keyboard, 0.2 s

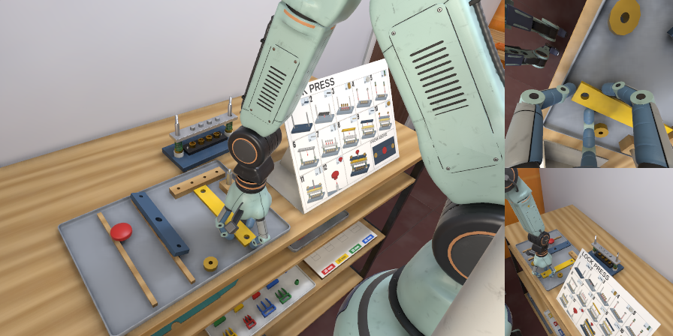R 35 594 486, 0 100 0, -64 0 77, 46, tips 0 -31 146, 27 16 146, -27 16 146. Base. Camera 612, 6 64 77, 100 -9 0

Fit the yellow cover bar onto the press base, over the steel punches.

> x6 thumb 0 -1 0 middle -2 1 0
